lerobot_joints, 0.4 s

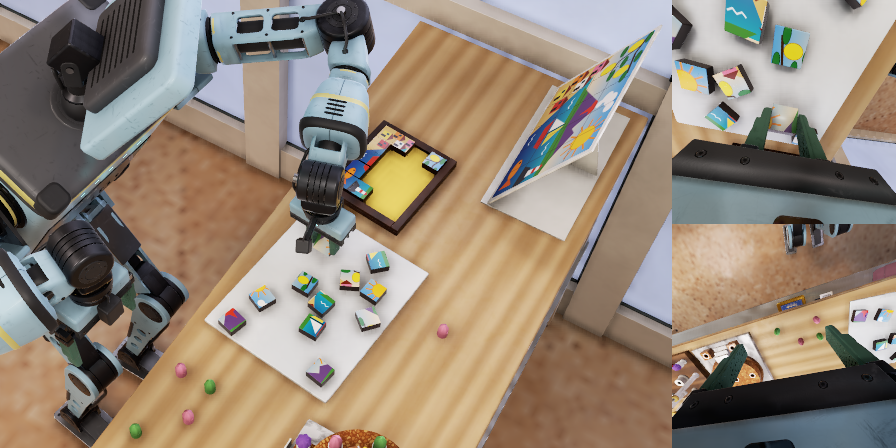R joints 153 58 -92 127 -59 100 -109, 357 -244 223, 0 0 -100, 0 100 0, 110. L joints 136 38 -110 110 -83 84 -21, 475 191 51, -1 13 -99, -100 0 1, 35. Torso joints 380. Base. Camera 1023 -700 1579, -29 50 -81, 82 57 5
{"right_j1.pos": 152.6, "right_j2.pos": 58.3, "right_j3.pos": -91.8, "right_j4.pos": 127.0, "right_j5.pos": -59.4, "right_j6.pos": 100.3, "right_j7.pos": -108.7, "right_grip.pos": 100, "left_j1.pos": 135.9, "left_j2.pos": 37.6, "left_j3.pos": -109.9, "left_j4.pos": 109.9, "left_j5.pos": -82.7, "left_j6.pos": 84.1, "left_j7.pos": -20.8, "left_grip.pos": 32, "t1.pos": 380.1, "forward.pos": 0.0, "left.pos": 0.0, "turn_left.pos": 0.0}

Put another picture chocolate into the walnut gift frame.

{"right_j1.pos": 152.5, "right_j2.pos": 58.2, "right_j3.pos": -91.8, "right_j4.pos": 127.0, "right_j5.pos": -59.5, "right_j6.pos": 100.3, "right_j7.pos": -108.7, "right_grip.pos": 100, "left_j1.pos": 132.7, "left_j2.pos": 48.1, "left_j3.pos": -106.3, "left_j4.pos": 111.7, "left_j5.pos": -78.6, "left_j6.pos": 73.1, "left_j7.pos": -29.0, "left_grip.pos": 28, "t1.pos": 380.7, "forward.pos": 0.0, "left.pos": 0.1, "turn_left.pos": 0.0}
